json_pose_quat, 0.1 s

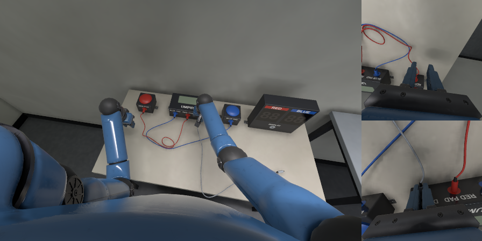R 616 -20 50, 17 0 -99, 0 100 0, 10. L 460 349 145, 22 0 -98, 1 100 0, 28. Base. Camera 93 11 870, 51 9 -85, 17 -99 0
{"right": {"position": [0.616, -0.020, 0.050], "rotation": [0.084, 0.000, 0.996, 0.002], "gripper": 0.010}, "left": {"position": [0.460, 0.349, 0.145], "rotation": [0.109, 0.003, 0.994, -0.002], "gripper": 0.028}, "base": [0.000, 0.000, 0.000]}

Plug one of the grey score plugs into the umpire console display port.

{"right": {"position": [0.630, -0.021, 0.050], "rotation": [0.092, 0.001, 0.996, 0.002], "gripper": 0.000}, "left": {"position": [0.463, 0.349, 0.143], "rotation": [0.108, 0.003, 0.994, -0.002]}}
